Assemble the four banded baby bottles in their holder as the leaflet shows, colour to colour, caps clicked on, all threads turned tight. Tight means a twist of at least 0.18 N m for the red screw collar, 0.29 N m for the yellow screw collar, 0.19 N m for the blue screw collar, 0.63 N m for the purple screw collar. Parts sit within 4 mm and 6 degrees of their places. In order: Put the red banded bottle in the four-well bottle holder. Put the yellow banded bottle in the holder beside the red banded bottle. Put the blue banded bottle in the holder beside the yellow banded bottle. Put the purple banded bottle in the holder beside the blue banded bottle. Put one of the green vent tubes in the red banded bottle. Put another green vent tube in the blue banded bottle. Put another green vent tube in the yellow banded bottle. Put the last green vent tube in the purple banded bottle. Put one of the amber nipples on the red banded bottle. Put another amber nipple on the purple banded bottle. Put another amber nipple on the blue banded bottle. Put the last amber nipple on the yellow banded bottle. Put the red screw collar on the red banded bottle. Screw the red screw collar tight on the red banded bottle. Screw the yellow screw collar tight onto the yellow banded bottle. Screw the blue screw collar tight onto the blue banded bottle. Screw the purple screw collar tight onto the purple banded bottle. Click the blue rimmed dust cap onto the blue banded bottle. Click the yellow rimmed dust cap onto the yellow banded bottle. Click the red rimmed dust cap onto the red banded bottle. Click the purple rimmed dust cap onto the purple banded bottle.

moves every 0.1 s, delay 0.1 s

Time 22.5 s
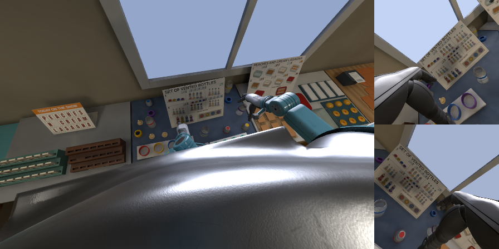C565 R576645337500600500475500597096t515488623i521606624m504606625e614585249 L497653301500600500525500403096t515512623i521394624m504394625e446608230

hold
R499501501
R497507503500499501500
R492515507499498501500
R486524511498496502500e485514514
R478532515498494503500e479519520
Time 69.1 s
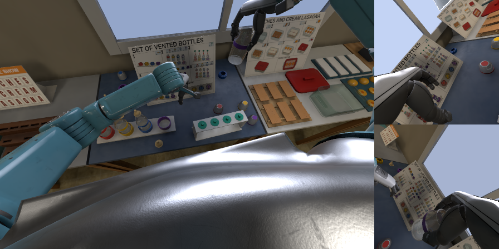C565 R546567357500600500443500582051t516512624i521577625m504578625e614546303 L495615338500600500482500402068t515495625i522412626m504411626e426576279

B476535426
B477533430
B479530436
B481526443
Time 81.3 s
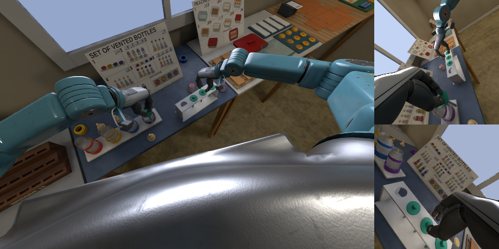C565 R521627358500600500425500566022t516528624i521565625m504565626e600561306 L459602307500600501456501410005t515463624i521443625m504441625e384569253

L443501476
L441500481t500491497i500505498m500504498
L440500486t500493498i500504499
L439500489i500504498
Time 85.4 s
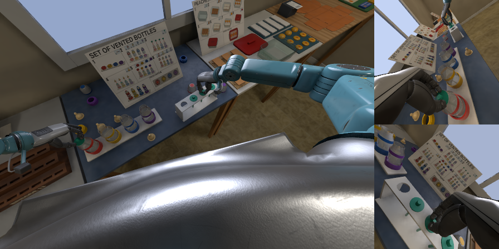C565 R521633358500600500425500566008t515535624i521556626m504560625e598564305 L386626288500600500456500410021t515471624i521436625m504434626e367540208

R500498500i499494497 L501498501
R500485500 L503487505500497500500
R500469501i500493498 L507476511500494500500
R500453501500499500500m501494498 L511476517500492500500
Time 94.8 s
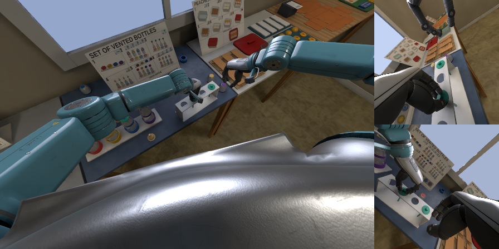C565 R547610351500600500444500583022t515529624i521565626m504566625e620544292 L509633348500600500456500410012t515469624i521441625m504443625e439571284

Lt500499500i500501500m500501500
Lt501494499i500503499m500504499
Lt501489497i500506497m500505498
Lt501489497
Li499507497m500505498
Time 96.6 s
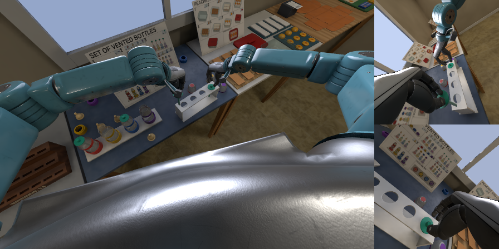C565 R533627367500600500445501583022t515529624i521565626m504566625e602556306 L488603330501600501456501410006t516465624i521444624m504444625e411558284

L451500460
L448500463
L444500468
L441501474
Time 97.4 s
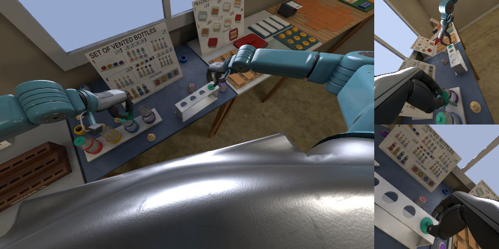C565 R533627367500600500445500583022t515529624i521565626m504566625e602556306 L442602306500600500456500410006t516465624i521444624m504444625e373552244

L439500492t500493498i500504499
L444500493t500491497m501504498
L452500494i500505498
L462500496t500490497i499506498m501505498
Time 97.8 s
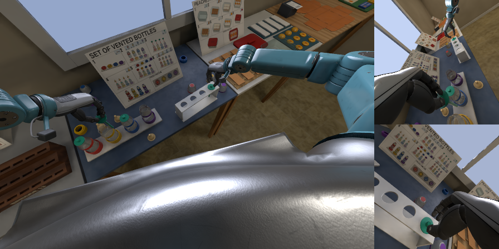C565 R533627367500600500445500583022t515529624i521565626m504566625e602556306 L417602303501600500456500410006t515465623i521444625m504444625e367543223

L472500497
L484500498t500492498i499504499m500505498
Lt500494498i500503499m500504498
hold
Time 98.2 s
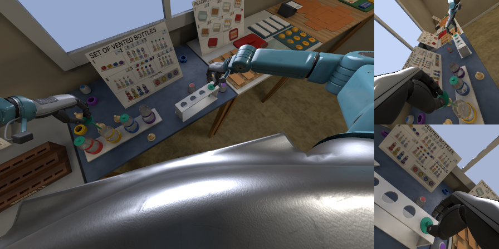C565 R533627367500600500445500583022t515529624i521565626m504566625e602556306 L407602302500600500456500410006t515465624i521444625m504444625e366540216

hold
R500508500 L501513502
R500515500 L501526503
R500517500 L500534502
R500513500 L500535501
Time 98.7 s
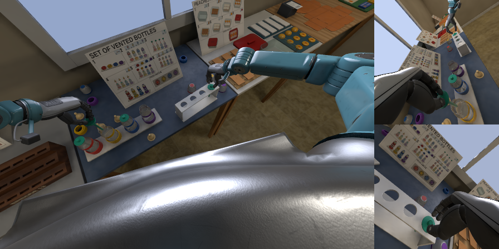C565 R533630367500600500445501584022t515529624i521565626m504566625e601558306 L407607302500600500456500410006t515466623i521444625m504444625e366542218

L500534500e501508509
R500502500 L500532499
L500525500
L500518500
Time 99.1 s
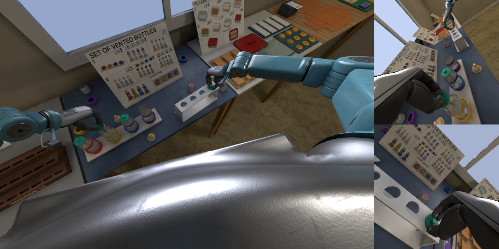C565 R533633367500600500445500583022t515529624i521565626m504566625e601559306 L407621303500600500456500410006t515466623i521444625m504444625e367546221

L500509500
hold
R500501499500500500500i500501500
hold
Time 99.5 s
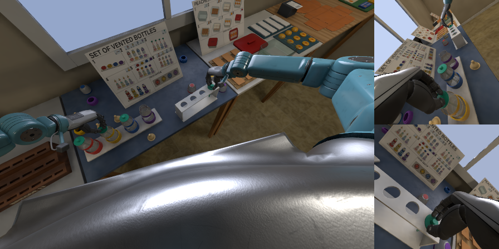C565 R533633367500600500445500583022t515529624i521565625m504566625e601559306 L407626302500600500456500410006t515466623i521444625m504444625e367547223

hold
Rt500503500i500497500m501497500 Lt501495499i500502499m500503499
R500501500t500505500i500495500m501495500 Lt500498500i500501500m500501500
Rt500505500i500495500m500495500 Lt500501500i500499500m500499500
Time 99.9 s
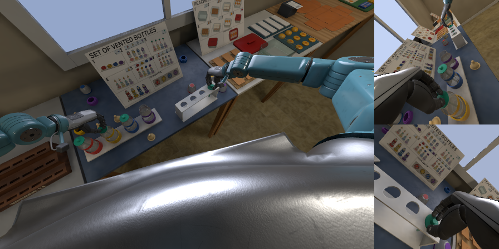C565 R533633367500600500445500583021t515529624i521565625m504565625e601559306 L407626302500600500456500410006t515466624i521444625m504444625e367547223

Rt500505500i500495500m500495500 Lt500501500i500499500m500499500
Rt500505500i500495500m500495500 Lt500502500i500498500m500498500
Rt500505500i500495500m500495500 Lt500502500i500497500m500497500
Rt500505500i500494500m500500499 Lt500506500i500492500m500492500
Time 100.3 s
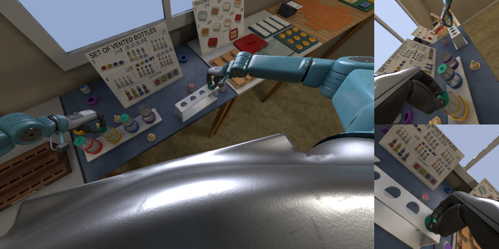C565 R533633367500600500445500583010t515535625i521559626m504559626e601559306 L407626302500600500456500410010t515468624i521443625m504443626e367547223

Rt500503499i500498499m500498499 Lt500505500m500492500
Rt501507497i500496498m500497498 Lt500503500i500494500
Rt501511496i499493497m500494498
R501498500t501512496i499492497 L500499501
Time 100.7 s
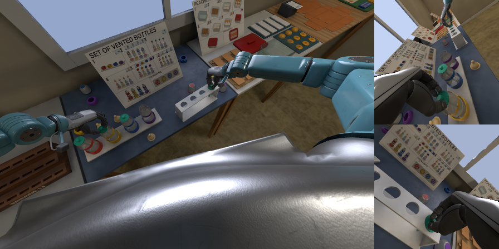C565 R533633367500600500445500583007t515536625i521557626m504559626e601559306 L407626302500600500456500410023t515473624i521435625m504434625e367547223

R501485500 L499490505
R500469501t501509497i500494498e507483501 L498482513
R500454501t500508498i500495499m501496499e510476501 L496490531
R498446500 L494505547
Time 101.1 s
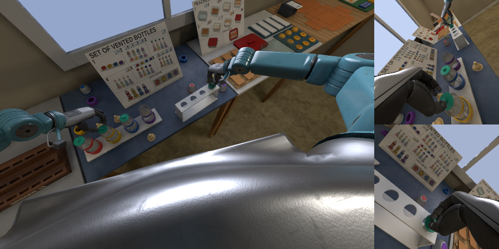C565 R533627367500600500445500583005t515537624i521556625m504558625e602556306 L406623305500600500456500410024t515473624i521434625m504434626e367547223

R492450497t500508497i499495498 L493520551
R483459493t500510497m500495498 L494529545
R467474485t500509497m500496498 L496536532
R453486479t500508497i500496498 L497538519
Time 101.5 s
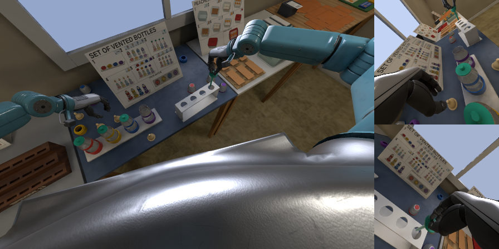C565 R530606366500600500445500584005t515537624i521556625m504558626e604548307 L404629324501600499455500410024t515473624i521434625m504434626e372554240

R446495477e468505520 L497534509
R445498477t500509497i499495498e463505520 L498527504
R445499476t500510497m500496498e460507518 L500515501
R445499476t501512496i499494498m500495498e456508516
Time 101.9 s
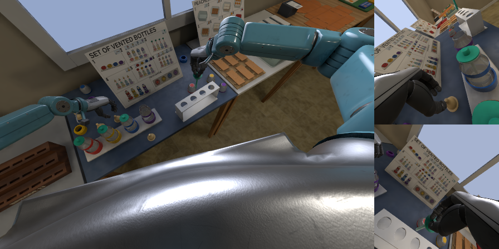C565 R509603356500600500445500584005t515537624i521556625m504558626e592549314 L403643330500600499456500410024t515473624i521434625m504434626e377562247

R445500476t500510497i500495498m500496498e453508514
R445500476t500511497i500494498e452508511
R445500476m501495498e449506508 L499500500
R446500476t500507498i499496499m501496499e447505504
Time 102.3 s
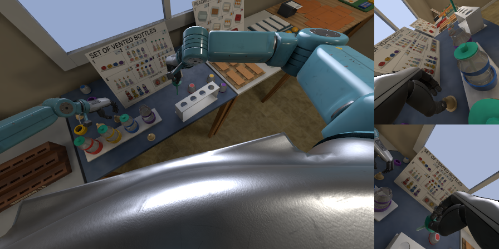C565 R485602346500600500445500584005t515537624i521556625m503558625e572553321 L403644330500600500456500410024t515473624i521434625m504434626e378563247

R446500476e447503501
R448500477
R453499480m500496498
R459499482
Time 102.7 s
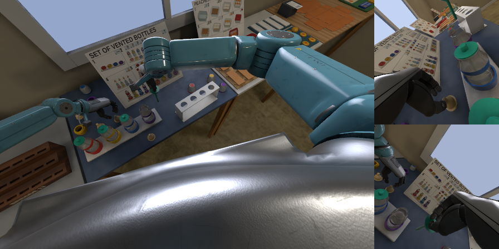C565 R462602336500600500445501584005t515537624i521556625m504558626e550554321 L403644330500600500456500410024t515473624i521434625m504434626e378562247

R468500486
R477500490
R488500495
R496500498
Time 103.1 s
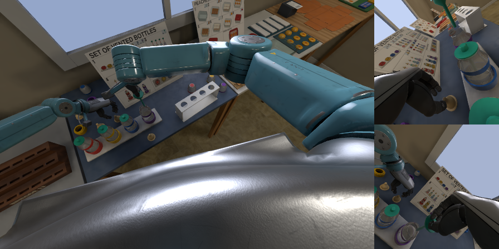C565 R448602330500600500445500584005t515537624i521556625m504558626e535555318 L403644330500600500456500410024t515473624i521434625m504434626e378562247

hold
hold
R500512500 L500508500
R500525501e500510497 L500515500
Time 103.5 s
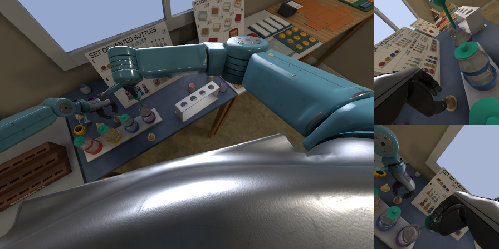C565 R447602330500600500445500583005t515537624i521556625m504558626e534555317 L403644330500600500456500410024t515473624i521434625m504434626e378562247

R500534500e500514495 L500517500
R500535501e500515494 L500513500
R500535499 L500507500
R500532500
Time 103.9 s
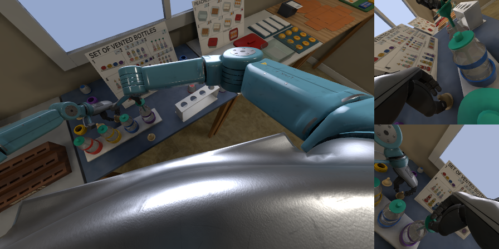C565 R447617330500600500445500584005t515537624i521556625m504558626e534561315 L403650330500600500456500410024t515473624i521434625m504434626e380566248

R500525500
R500518500
R500509500
R500503500
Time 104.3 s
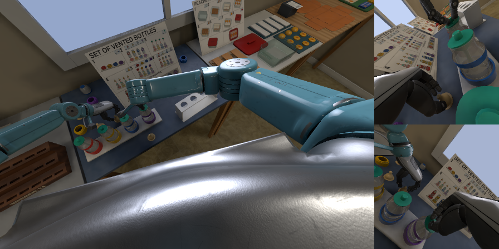C565 R447626330500600500445500583005t515537624i521556625m504558626e534566313 L403650330500600500456500410024t515473624i521434625m504434626e380566248

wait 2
Rt499504499i500498499m500498499 Lt500496501i500503501m500506500
Rt500500501i500499500m500499500
Rt500499500i500501500m500501500 Lt500495500i500505500m500506500
Rt500498500i500502500m500502500 Lt500494500i500507500m500506500
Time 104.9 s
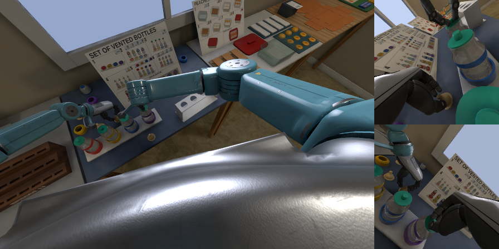C565 R447626330500600500445500583006t515536625i521557625m503558626e533566312 L403650330500600500456500410019t515470625i521436626m504438626e380566248

Ri500503500m500503500 Lt500494500i500506500m500506500
Rt500497500i500503500m500503500 Lt500495500i500506500m500506500
Rt500491500i500508500m500507500 Lt500495500i500507500m500506500
Rt500490500 Lt500500499i500507499m500501499
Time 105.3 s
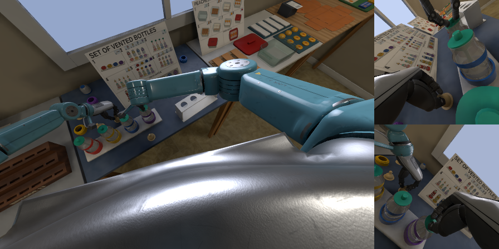C565 R447626330500600500445500583011t515534625i521560625m503561626e534566312 L403650330500600500456500410006t515465625i521443626m504444626e380566248

Rt500492499m501504500 Lt500495498i499503498m500502498
Rt500498500 Lt501490497i499503498m501503498
Rt500501500 Lt501491498i499501499
Rt500502500 Li500503499
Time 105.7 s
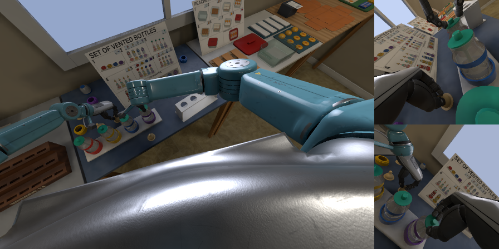C565 R447626330500600500445500583026t515525624i521566625m504566626e534567312 L403650330500600500456500410004t515464625i521445626m504446625e380566248

R500494498500499500500 L498493499t500494498
R501483494500497500500 L495479497t499494498
R504478482500492500500e509489508 L488465493e484477487
R507483464500487500500e513493507 L479457487e481472480
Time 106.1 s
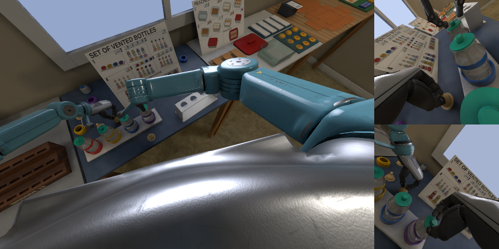C565 R447623329500600500443500582025t515527624i521566625m504567626e534565313 L402647329500600500456500410004t516464625i521444626m504445626e378564247

R510495454500484500500e513500504 L471456482
R510507453500483500500e511507500 L468457479t499492498i499505498
R508521461500483500500e509511497 L469460475m500504498
R506534471499483500500e507515495 L473463468t500491497
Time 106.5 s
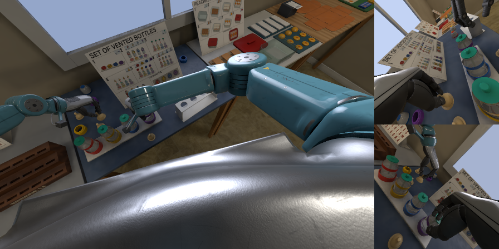C565 R451621312500600501427499568025t515527624i521566625m504567626e540565315 L391629322500600500456500410004t516464625i521445626m504445626e371553236

R504541482499485499500e506516493 L481469460
R502540491500487500500e504514493 L491477453
R500535496500490500500 L499486452
R500528499500493500500 L505494456
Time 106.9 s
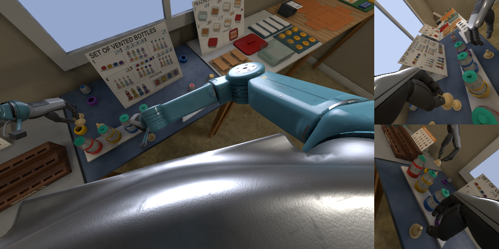C565 R452636303500600500414500551025t515527624i521566625m504567626e542571313 L383615306500600500456500410003t516463624i521445626m504445626e367543218

R500518500500496500500 L507499464
L507500472
L505500482
L503500492t499494499i500504499m500503499
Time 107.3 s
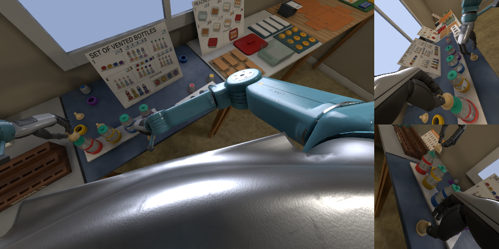C565 R453644303500600500410500544025t515527624i521566625m504567626e542574311 L385614290500600500456500410003t516463624i521445626m504445626e367536205

R500500501
hold
Lt499494498
R500504500 L499504501
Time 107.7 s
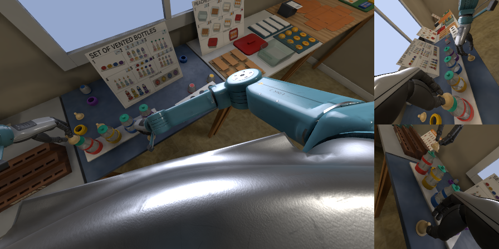C565 R453644303500600500411500545025t515527624i521566625m504567626e542574311 L386614288500600500456500410004t515464625i521445626m504445626e368535203

R500511500 L499511501
R500516500 L500515501
R500515500 L500513501
R500510500 L500508500
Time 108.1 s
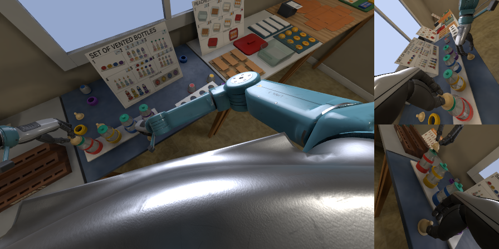C565 R453648303500600500411500545025t515527624i521566625m504567626e542576309 L386618288500600500456500410004t515464625i521445626m504445626e367536205

L500504500
L500501500
R500500500
hold
Rt500505500i500495500m500494500 Lt500497499i500502499m500502499
Lt499500500i500501500m500501500
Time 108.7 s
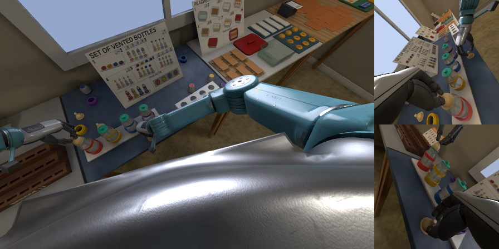C565 R453651303500600500411500545025t515527624i521566625m504567626e542577308 L386620289500600500456500410004t515464625i521445626m504445626e367537206

Ri500495500m500494500 Lt500501500i500499500m500499500
Rt500504500i500494500m500494500 Lt500501500i500498500m500498500
Rt500504500i500495500m500494500 Lt500502500i500497500m500497500
Rt500504500i500494500m500494499 Lt500503500i500497500m500497500
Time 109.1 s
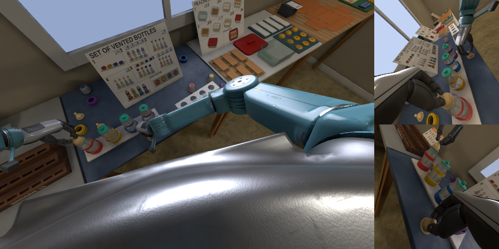C565 R453651303500600500411500545013t515532624i521560626m504559626e542577308 L386620289500600500456500410007t515465625i522444626m504444626e367537206

Rt500504500i500494500m500494499 Lt500508500i500491500m500491500
Rt499500500i500494500m500499500 Lm500491499
Rt500503499i500498499m500499499 Lt500504499
Rt500508498i500497498m500498499
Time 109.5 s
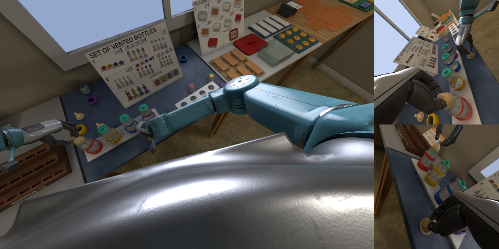C565 R453651303500600500411500545006t515534625i521554626m504555626e542577308 L386620289500600500456500410021t515472625i522436626m504436626e367537206

Rt501509497m500498498
Rt501507498m500497499 Lm501500500
R500492500500501500500i499496499 L498495502500499500500
R500477500500502500500m500496499e502489509 L495485506500497500500m500501500
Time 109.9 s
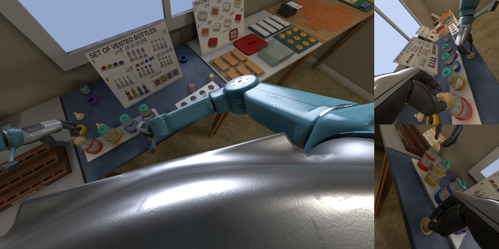C565 R453651303500600500411500545004t515536624i521555626m504555625e542577308 L386620289500600500456500410024t515473624i522434626m504433625e367537206

R500461501500504500500e502482513 L486486517500493500500
R500450501500506500500e501478514 L474500532500487500500
R498446505500508500500e499476513 L466514542500482500500
R497447513500508500500t500507498i500495498e497475513 L464521545500479500500
